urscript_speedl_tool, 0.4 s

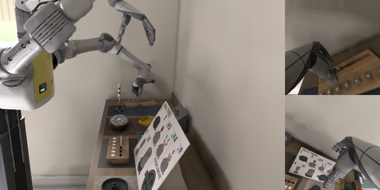R -27 110 998, 0 100 0, 100 0 -6, 104, tips 9 -10 133, 25 112 135, 7 113 135, -11 113 131. L -18 614 1844, -3 99 11, 33 11 -94, 10, tips 17 -32 122, 18 -70 124, 7 -46 80, -11 -43 71. Base. Camera 1468, 1 31 95, 100 -2 0

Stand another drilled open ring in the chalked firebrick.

speedl(in_tool([0.000, 0.000, 0.000, 0.00, 0.00, 0.00]), a=5) # right
rq_move(0) # right
set_thumb([0.000, 0.000, 0.000]) # right
set_index([0.000, 0.000, 0.000]) # right
set_middle([0.000, 0.000, 0.000]) # right
set_ring([0.000, 0.000, 0.000]) # right
speedl(in_tool([-0.001, 0.003, 0.021, 0.00, 0.00, -0.02]), a=5) # left
rq_move(230) # left
set_thumb([0.000, 0.000, 0.000]) # left
set_index([0.000, 0.000, 0.000]) # left
set_middle([0.000, 0.000, 0.000]) # left
set_ring([0.000, 0.000, 0.000]) # left
set_base([0.000, 0.000, 0.000])
